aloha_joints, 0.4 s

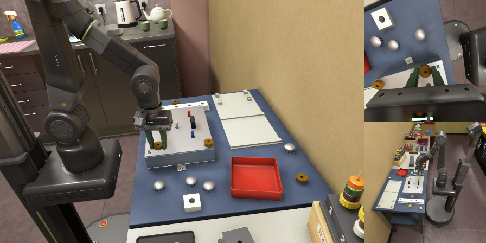R joints 4 16 118 0 45 -81, 353 -88 99, 1 -1 -100, -97 22 -1, 32. Torso joints 501. Base. Camera 438 -750 608, 0 84 -54, 99 -7 -10
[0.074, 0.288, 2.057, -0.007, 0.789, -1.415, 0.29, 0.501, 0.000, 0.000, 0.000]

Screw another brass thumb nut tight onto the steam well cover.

[0.027, 0.210, 2.154, 0.001, 0.776, -1.500, 0.00, 0.501, 0.000, 0.000, 0.000]
